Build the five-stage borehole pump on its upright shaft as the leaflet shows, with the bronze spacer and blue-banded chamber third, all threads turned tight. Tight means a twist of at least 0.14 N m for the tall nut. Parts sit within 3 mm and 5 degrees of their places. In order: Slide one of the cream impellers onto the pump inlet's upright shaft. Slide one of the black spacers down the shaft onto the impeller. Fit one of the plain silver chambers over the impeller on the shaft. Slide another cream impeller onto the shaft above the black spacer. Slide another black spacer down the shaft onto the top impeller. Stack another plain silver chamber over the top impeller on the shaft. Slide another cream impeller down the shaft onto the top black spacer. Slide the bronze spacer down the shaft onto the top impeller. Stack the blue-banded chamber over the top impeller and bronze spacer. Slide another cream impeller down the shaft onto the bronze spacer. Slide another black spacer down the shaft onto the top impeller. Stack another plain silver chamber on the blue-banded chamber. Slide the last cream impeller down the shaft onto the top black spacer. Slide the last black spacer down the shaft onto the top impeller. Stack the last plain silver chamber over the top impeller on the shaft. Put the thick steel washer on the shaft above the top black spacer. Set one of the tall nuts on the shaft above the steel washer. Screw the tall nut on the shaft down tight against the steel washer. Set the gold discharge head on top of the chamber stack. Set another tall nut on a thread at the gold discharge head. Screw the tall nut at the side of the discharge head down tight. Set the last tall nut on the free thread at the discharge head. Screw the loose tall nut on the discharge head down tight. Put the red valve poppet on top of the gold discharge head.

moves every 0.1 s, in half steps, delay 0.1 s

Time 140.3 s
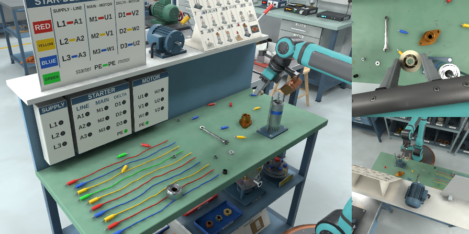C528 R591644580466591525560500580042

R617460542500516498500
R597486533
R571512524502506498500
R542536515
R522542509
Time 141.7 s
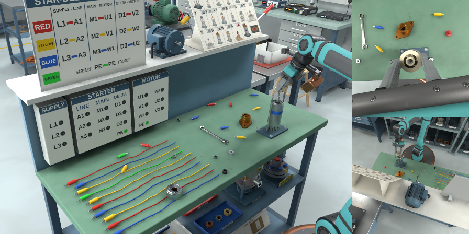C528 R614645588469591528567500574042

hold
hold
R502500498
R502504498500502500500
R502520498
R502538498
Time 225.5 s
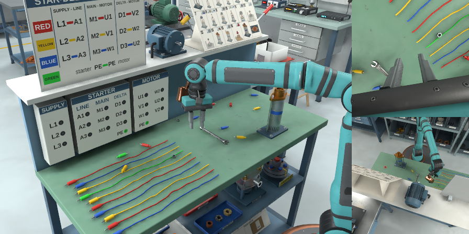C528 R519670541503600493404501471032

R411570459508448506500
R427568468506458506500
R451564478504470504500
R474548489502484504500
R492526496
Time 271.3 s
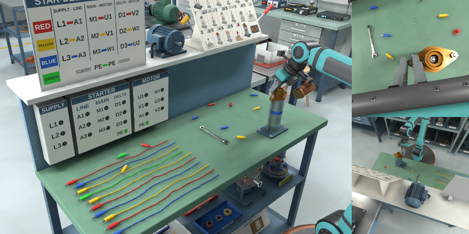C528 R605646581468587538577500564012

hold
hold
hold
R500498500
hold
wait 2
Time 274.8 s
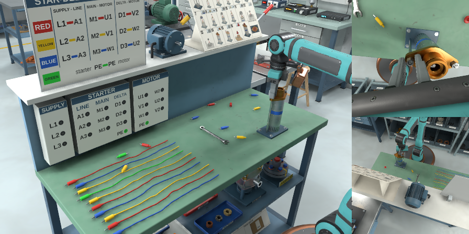C528 R605652580500600500542500591020

R500498498500374500500
R500498498500372500500
R502498498502372500500
R502498498502372500500
R502498498500374500500
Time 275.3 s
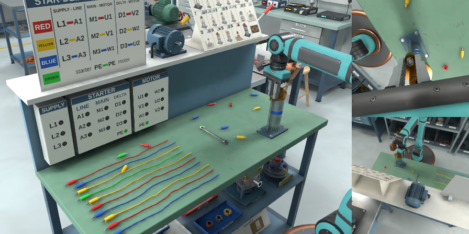C528 R605652580500600500446500584020

R500498498500374500500
R500498498500372500500
R500498498500372500500
R502498498500372500500
R502498498500374502500
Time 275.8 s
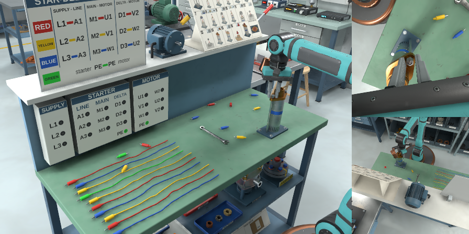C528 R605652580501600500400501499020

R502498498500374502500
R502498498500372500500
R500498500500372500500
R500498500500372500500
R502498498500374500500
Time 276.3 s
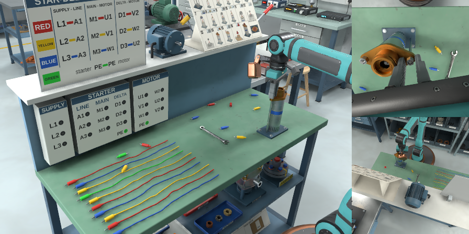C528 R605652580500600500447500415020

R502498498500374500500
R502498498500372500500
R500498498500372500500
R500498498500372500500
R500496498500374500500
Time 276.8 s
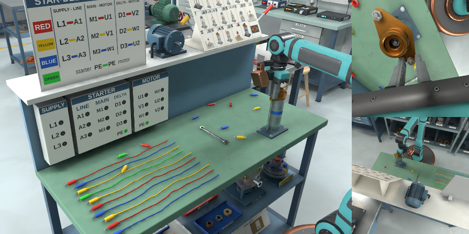C528 R605652580500600501544501410020

R502498500498374500500
R502498500498396500500
R502498498500438498500
R500498498500478500487
R500498498500498500500
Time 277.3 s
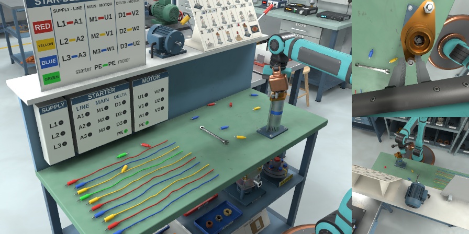C528 R605652580500600500594500465020

R500498498500528500500
R500498498500570500500
R500498498500606500500
R500498498500624500500
R500498500500628500500
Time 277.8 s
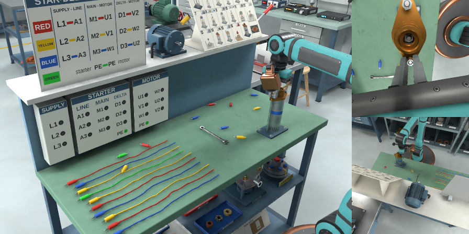C528 R605652580500600500570500428012

R500498500500630500500
R500498500502630500500
R500498500502628500500
R500498500502628500500
R500498500502628500500
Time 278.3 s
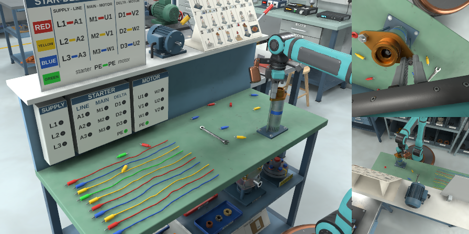C528 R605652580500600499466500406012

R500498500502628500500
R500498500502628500500
R500498500502628500500
R500498500502628500500
R500498500502628500500
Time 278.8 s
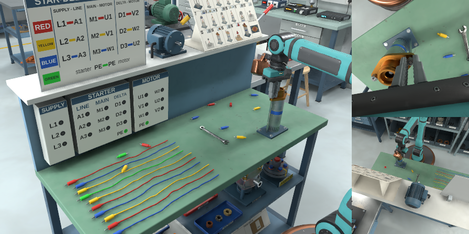C528 R605652580500600499405500469012

R500498500502628500500
R500498500502628500500
R500498500502628498500
R500498500500628500500
R500496500500628500500
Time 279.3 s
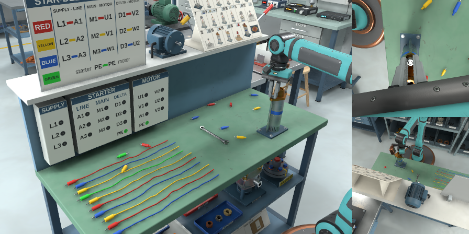C528 R605652580500600500430500571012

R500496500500630500500
R500496500500630500500
R500496500500628500500
R500496500500628500500
R500496500500604500500
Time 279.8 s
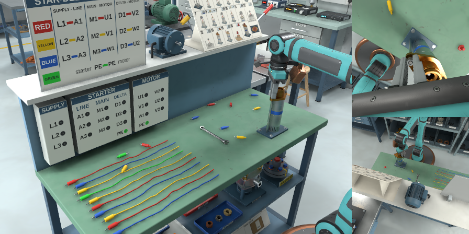C528 R605652580500600500514500599012

R500496500500562500500
hold
hold
hold
R500496500500498500510
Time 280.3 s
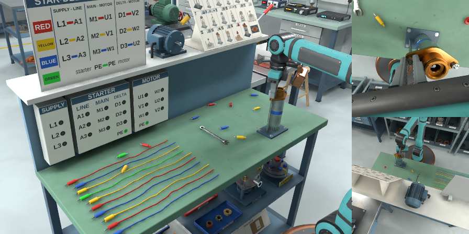C528 R605652580500600500549500587012

R500496500500490500508
R500498498500452500500
R502498496502410500500
R502498496502382500500
R502498498500374500500
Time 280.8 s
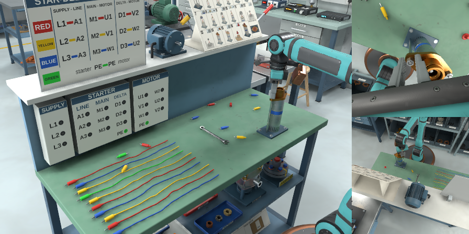C528 R605652580500600500515500599020

R500498500500374500500
R500498500500374500500
R502498498500374500500
R502498496500372500500
R502498498502372500500
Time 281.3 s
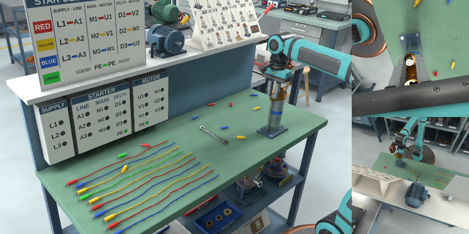C528 R605652580500600500425500567020

R502498498502372502500
R502498498500374500500
R502498498500374500500
R500498498500374500500
R500498498500372500500
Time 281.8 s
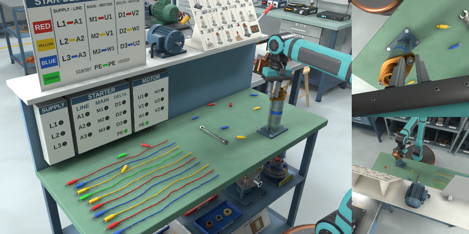C528 R605652580500600500407500463020

R500498498500372500500
R502498498500374500500
R502498498500374500500
R502498498500374500500
R500498500498372500500
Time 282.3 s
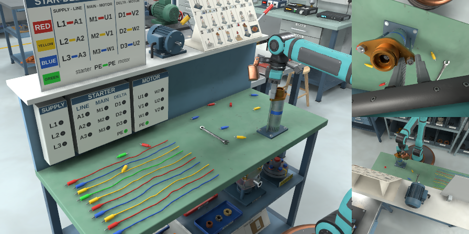C528 R605652580500600501472501404020

R500498500498372500500
R502498500500372500500
R502498498500374500500
R502498498500374500500
R500498498500374500500
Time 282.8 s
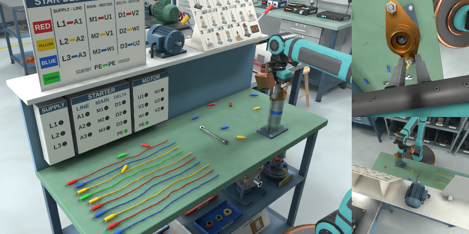C528 R605652580500600501566500425020

R500498498500372500500
R502498498500380498500
R502498498500418498500
R500498498500460500487
R500498498500490500500
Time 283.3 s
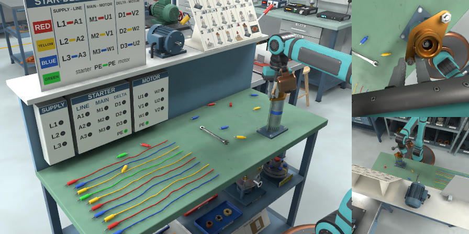C528 R605652580500600500600500500018

R500498498500510500500
R500498498500548500500
R500498498500590500500
R500498498500616500500
R500498498500626500500
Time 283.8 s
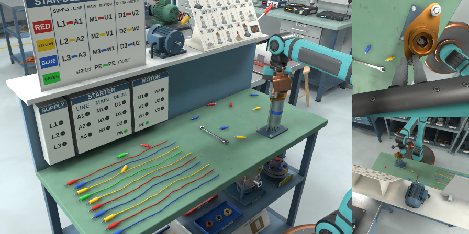C528 R605652580500600500594500467012

R500498498500628502500
R500498498500628502500
R500496498500628502500
R500496498500626502500
R500496498502626502500
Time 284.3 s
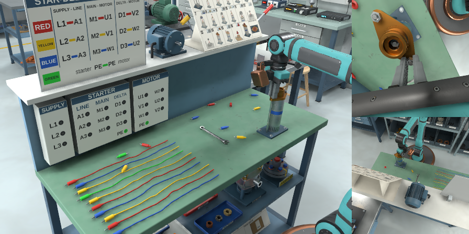C528 R605652580500600500523500403012

R498496500502626500500
R498496500500628500500
R498496500502628502500
R500496500502628502500
R500496500502626500500
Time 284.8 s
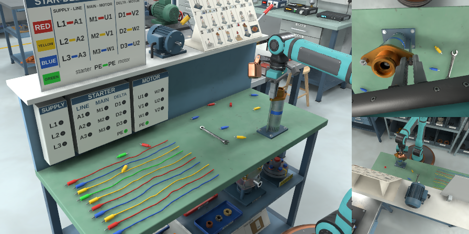C528 R605652580500600500430500428012

R500496500502626500500
R500496500502626500500
R500496500502628500500
R500496500502628500500
R500496500502626500500
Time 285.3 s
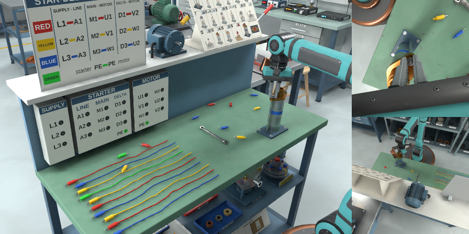C528 R605652580500600500402500521012

R500496500502626500500
R500496500500626500500
R500496500500628500500
R500496500500628500500
R500496500500628500500
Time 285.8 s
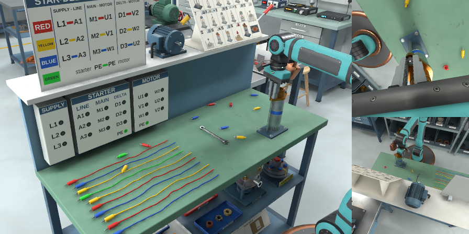C528 R605652580500600500465500594012

R502496500500626500500
R502496500500620500500
R502496500500582500500
R500496498500540500500
hold
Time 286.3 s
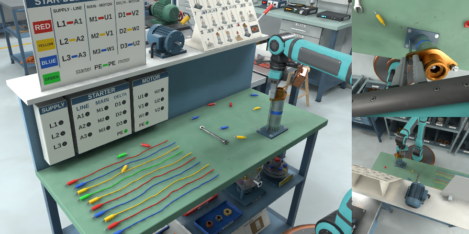C528 R605652580500600500547500588012

hold
hold
R502496498500498500510
R502496498500490500508
R502496500500454500500
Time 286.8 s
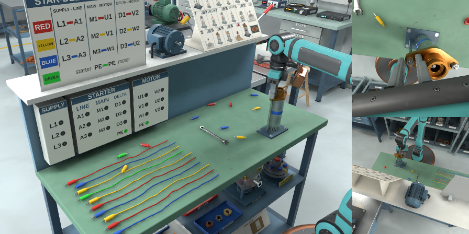C528 R605652580500600500548500588022

R500498500500412500500
R500498498500384500500
R500498498500374500500
R502498498502372500500
R502498498502372500500
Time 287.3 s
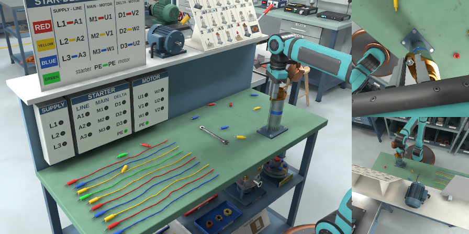C528 R605652580500600500476500597020

R502498498502372500500
R500498498500374500500
R500498498500374500500
R502498498500374500500
R502498498500372500500
